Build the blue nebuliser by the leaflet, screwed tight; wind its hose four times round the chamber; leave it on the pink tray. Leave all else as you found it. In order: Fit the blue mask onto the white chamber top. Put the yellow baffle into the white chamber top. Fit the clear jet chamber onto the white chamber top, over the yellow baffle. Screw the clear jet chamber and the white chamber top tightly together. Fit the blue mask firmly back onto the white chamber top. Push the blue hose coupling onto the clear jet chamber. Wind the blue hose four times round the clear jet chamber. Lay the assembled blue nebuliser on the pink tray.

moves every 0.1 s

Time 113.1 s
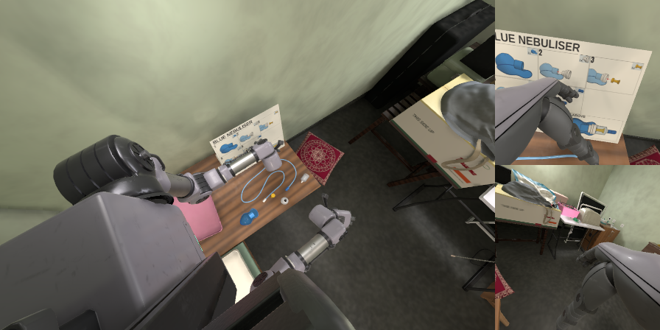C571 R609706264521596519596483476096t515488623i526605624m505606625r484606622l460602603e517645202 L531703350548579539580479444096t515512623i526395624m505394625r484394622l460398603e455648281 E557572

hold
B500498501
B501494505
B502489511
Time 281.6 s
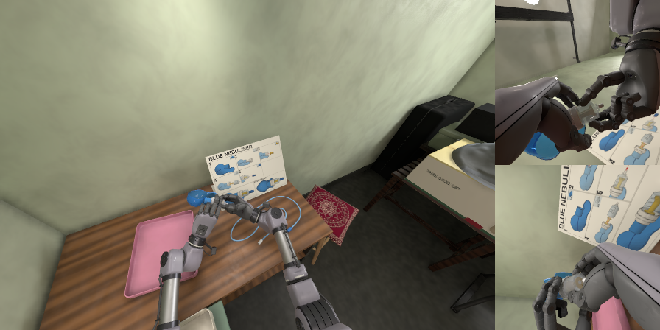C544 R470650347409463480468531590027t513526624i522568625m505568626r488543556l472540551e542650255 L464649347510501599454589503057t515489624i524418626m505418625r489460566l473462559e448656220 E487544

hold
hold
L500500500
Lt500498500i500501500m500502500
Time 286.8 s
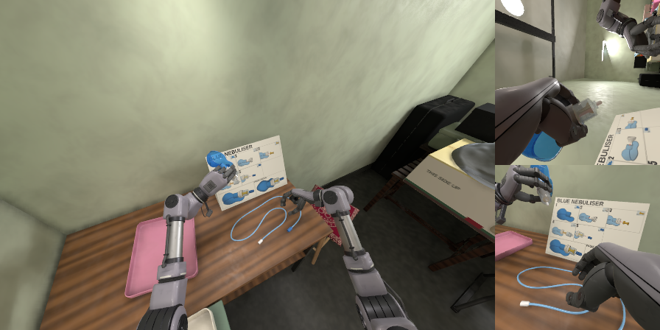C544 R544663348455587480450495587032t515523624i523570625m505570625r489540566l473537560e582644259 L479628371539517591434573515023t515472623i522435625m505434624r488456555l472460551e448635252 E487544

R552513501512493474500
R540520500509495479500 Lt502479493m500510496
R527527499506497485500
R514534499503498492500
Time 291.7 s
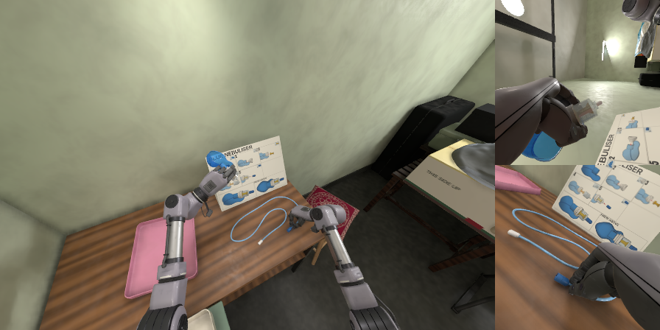C544 R552694344483598488436498577000t515536626i521552626m505550625r489540566l473537560e577650252 L479627371539516591434573515023t515473623i522435625m505434624r488456555l472460551e448636251 E487544

Rt501513496i499493498m500497499l500500499
Rt503530487i499484493m500490493r500500497l500500498
Rt506545475i498476488m500482488l500500497
Rt508548471i498473486m500480487r500500497
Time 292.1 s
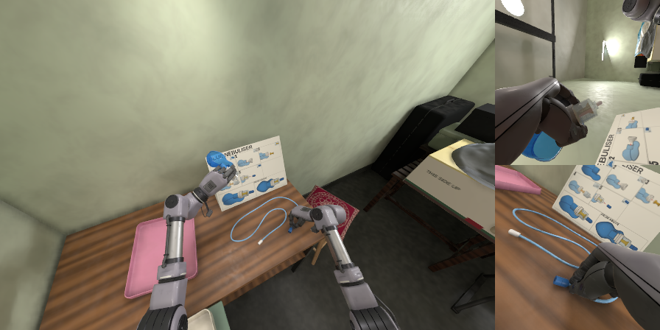C544 R553695344484598488436499577000t515539625i521551626m505550624r489540564l473537557e577650252 L479628371539516591434573515023t515473623i522435625m505434624r488456555l472460551e448636251 E487544

Rr500500497l500500498
Rr500500497l500500498
Rr500500497l500500498
Rr500500497l500500498
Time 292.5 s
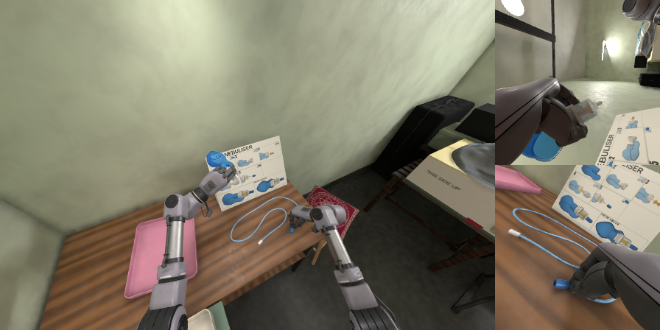C544 R553695344484598488436499577000t515539625i521550625m505550624r489540560l473537555e577650252 L479628371539516591434573515023t515473623i522435625m505434624r488456555l472460551e448636251 E487544

Rl500501498
Rr500501498l500501498
Rr500501498l500501498 Lt503479494
R501501496l500501498
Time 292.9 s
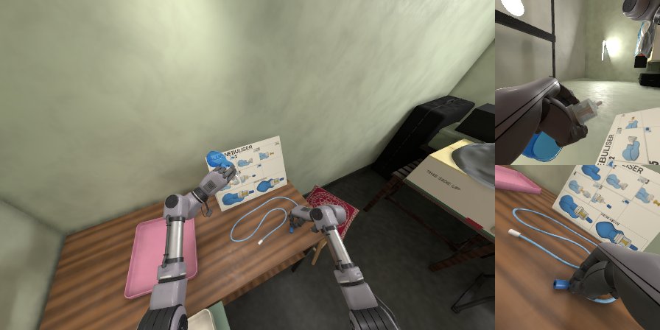C544 R553695344484598488436499577000t515539625i521550625m505550624r488541557l473539552e577650252 L479628371539516591434573515023t515473623i522435625m505434624r488456555l472460551e448636251 E487544

R501485496i498475487r500501499
R500468498499501500500l500501499
R497457503499503502500t507543475i498478489m500482489r500501499l500501499
R490460506498506504500t506539479i498481490m500484491r500501499
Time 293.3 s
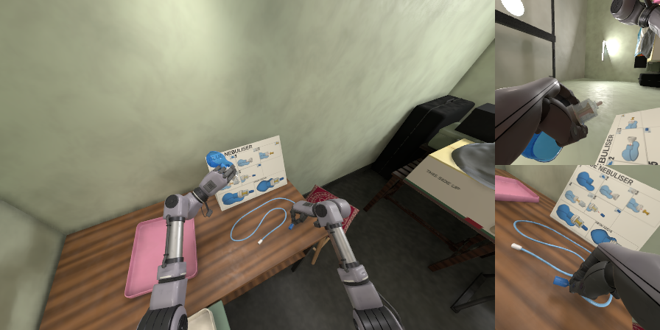C544 R552682344482597487439499579000t515539625i521548625m505549624r488542556l472540551e579649252 L479627371539516591434573515024t515473624i522435625m505434624r488456555l472460551e448635252 E487544

R480467508496511507500t506541477i498479489m500483490r500501499
R469473511494517511500t505535483i499483492m500487492r500501499l500501499
R461478515492521515500t504529488i499486494m500489495r500501499
R456479518491524518500t504534484i499483492m500487492
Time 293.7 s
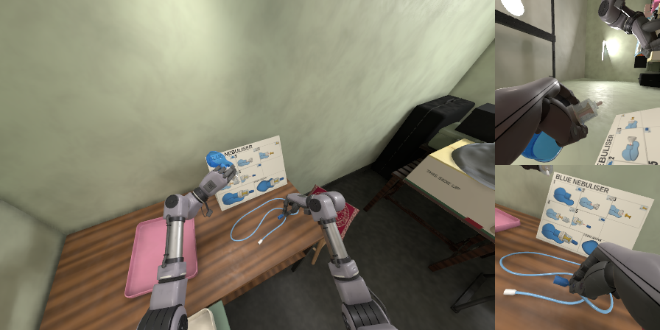C544 R538671349462591485460498592000t515539626i521549625m505549625r488543555l472541550e573649256 L479628371539517591434573515024t515473624i522435625m505434624r488456555l472460551e448635252 E487544

R454480518491525519500t505538481i498481491m500485491
R455478516491524520500t506543476i498479489m500483489r500500501l500500501
R455476516490524521500t507546473i498477488m500481488
R457474516490522520500t508548471i498476487m500480487
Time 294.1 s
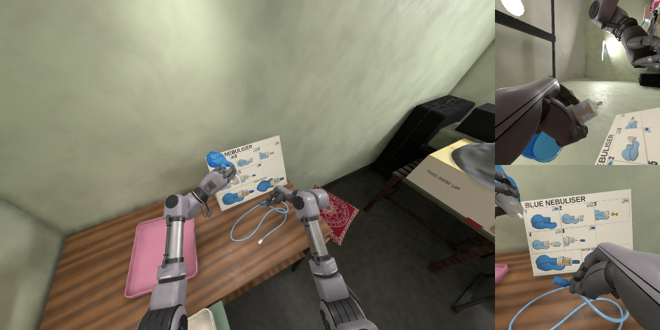C544 R519661356434575491493505600000t514539625i520548625m505549624r488543556l472541551e559649258 L479628371539517591434573515024t515473624i522435625m505434624r488456555l472460551e448635252 E487544

R461474514491519518500
R464475512493516516500
R471478509496510511500
R477481507498505506500
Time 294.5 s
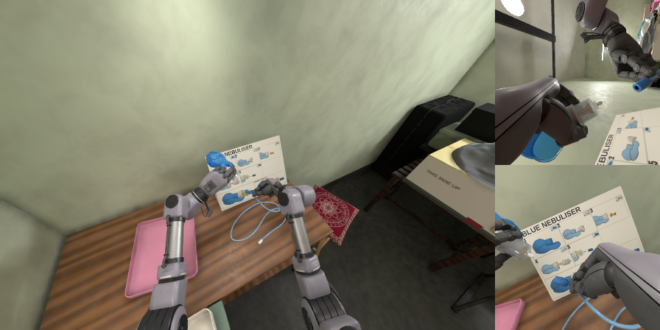C544 R505651361420560499509514599000t514539625i520545624m505549624r488543556l472541551e547648259 L479628371538517591434573515024t515473624i522435625m505434624r488456555l472460551e448636252 E487544

R481483505499503502500t507541478i499483491m500484490r500500499l500500499
R484486504t505534484i499487493m500488493
R491493502t504527489i499491495m500491495
hold
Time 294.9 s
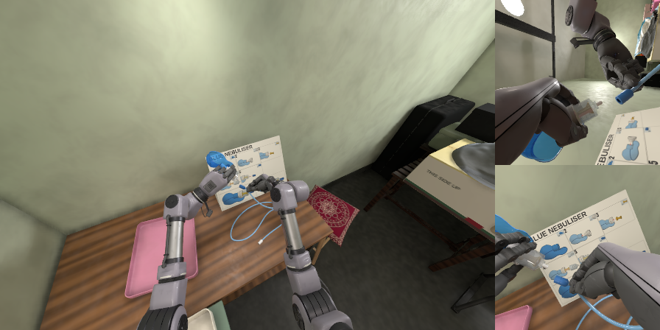C544 R499646362419559500511515598000t514539626i520546624m505549625r488543555l472541550e540645261 L479628371539517591434573515024t515473624i522435625m505434624r488456555l472460551e448636252 E487544

Ri499490496
R500500500
Rr500500501l500500501
hold
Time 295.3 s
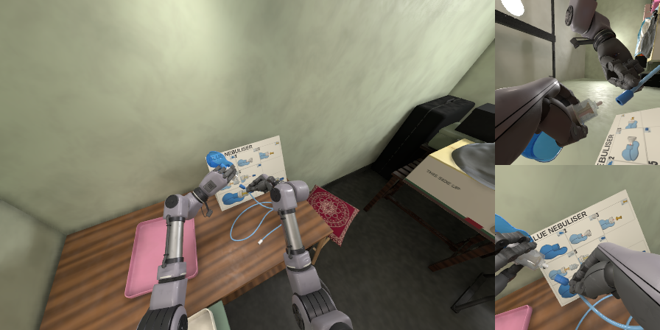C544 R499646362419559500511515598000t514538626i520546624m505549625r488543555l472541550e540645261 L479628371539517591434573515024t515473624i522435625m505434624r488456555l472460551e448636252 E487544

hold
hold
R500496501501499504500
R500491502503498507500
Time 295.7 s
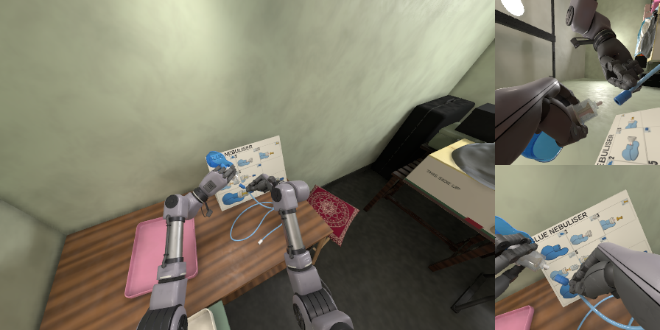C544 R499645363418557500510514598000t514538626i520546624m505549625r488543556l472541551e541645262 L479628371539517591434573515024t515473624i522435625m505434624r488456555l472460551e448636252 E487544

R500488503504498509500
R499489503503499508500
R500493502502499506500
hold
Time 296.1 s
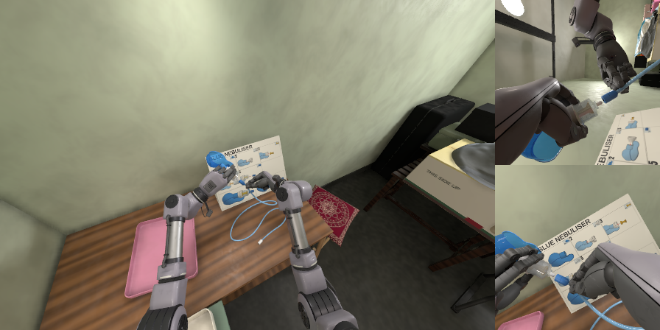C544 R499641364413549501507511599000t514538626i520546624m505549625r488543556l472541551e544646262 L479628371539517591434573515024t515473624i522435625m505434624r488456555l472460551e448636252 E487544

R500500500
hold
hold
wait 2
R499501501
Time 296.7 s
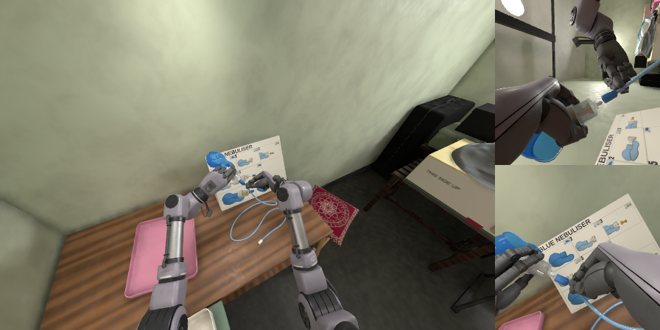C544 R499641364412548501507511599000t514538626i520546624m505549625r488543556l472541551e544646262 L479628371539517591434573515024t515473624i522435625m505434624r488456555l472460551e448636252 E487544

R499501502
hold
hold
R499499500
R498499500
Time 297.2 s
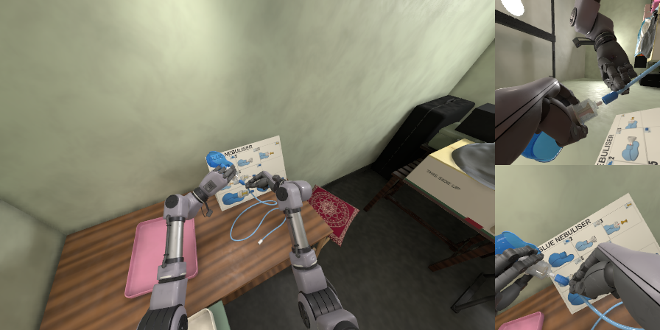C544 R498641364413548501507511599000t514538626i520546624m505549625r488543556l472541551e544645262 L479628371539517591434573515024t515473624i522435625m505434624r488456555l472460551e448636252 E487544

R497498501
R498498501
R498497501
R498497500
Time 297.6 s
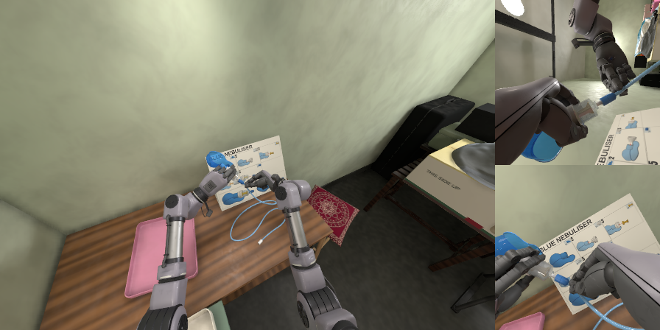C544 R497640364413548501507511599000t514538626i520546624m505549625r488543556l472541551e543645263 L479628371539517591434573515024t515473624i522435625m505434624r488456555l472460551e448636252 E487544

R497497501
hold
R498498501t504530488i499489495m500490495
R499499500500501501500t505534485i499487494m500488493 Lt503475492i499513496m500512495
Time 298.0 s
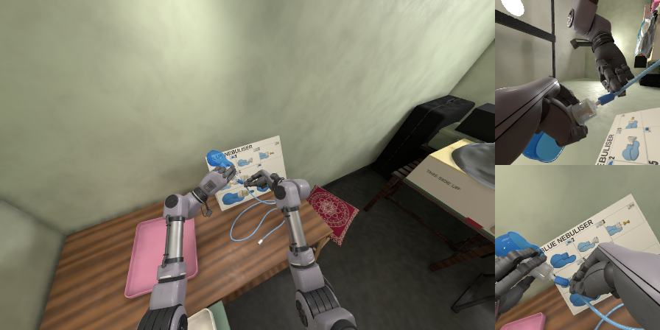C544 R497640365413549501507511599000t514538626i520546624m505549625r488543556l472541551e543644263 L479628371539517591434573515023t515473624i522436625m505434624r488456555l472460551e448635252 E487544

Rt506538481i499485492m500486491 Lt503472489i499515495m500514493
Rt507542478i499483491m500483490 Lt504469488i499516495m500516493
Rt508546474i498481490m500482489 Lt504473491i499514496m500514494
Rt508547472i498480489m500481488 Lt503478493i499512496m500512495
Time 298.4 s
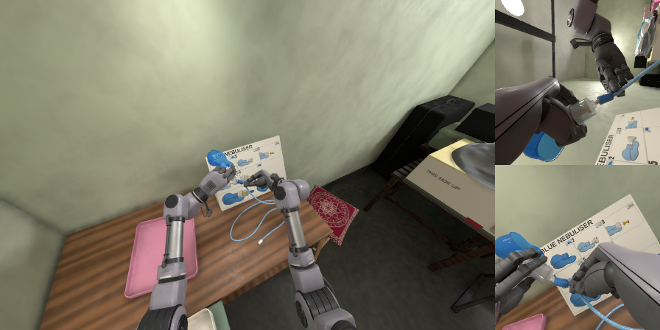C544 R497640365412548501507511599000t514539626i520545624m505549625r488543556l472541551e542645263 L479628371539517591434573515021t514472623i522436625m505434624r488456555l472460551e448635252 E487544

Rt509549470i498479488m500480487 Lt503480494i499511497m500511495
hold
Rt508545474i499482490m500482488
Rt507541479i499484492m500484491
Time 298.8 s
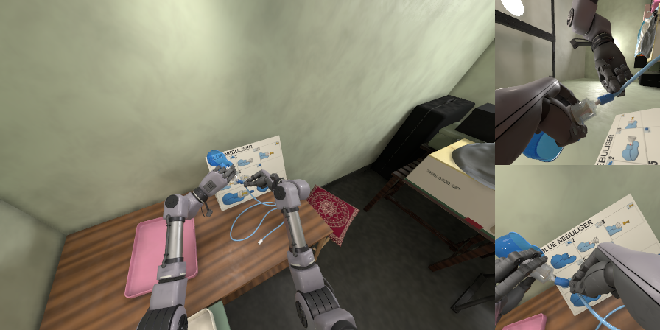C544 R497640364412548501507511599000t513539626i520544624m505548624r488543556l472541551e542645263 L479628371539517591434573515022t514472623i522436625m505434624r488456555l472460551e448635252 E487544

R501501500t508545474i499482490m500482488 Lt504474491i499513495m500513494
R503503499t509548470i498480488m500480487 Lt504473490i499514495
R504504499t508546474i499481490m500482488 Lt504471490i499516495m500515494
R505505498t507539480i499486492m500485491r500500499l500500499
